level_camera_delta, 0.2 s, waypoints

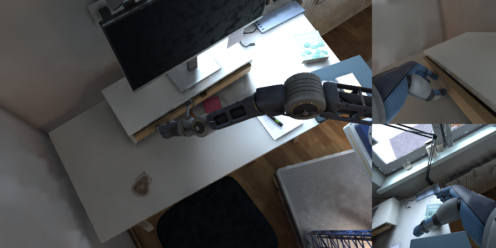R 652 718 716, -90 43 -9, 4 30 95, 81, tips 13 -10 103, 18 89 104, 3 90 105, -11 90 102. L -141 968 389, -33 81 49, 90 10 43, 18, tips 13 -18 105, 12 -60 105, 5 -37 62, -8 -34 56. Camera 1038, -5 93 38, 100 6 0

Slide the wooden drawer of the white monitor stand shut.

R500500500500500500500 L494499512500501500501t499500500i502497500m500500500r500500500
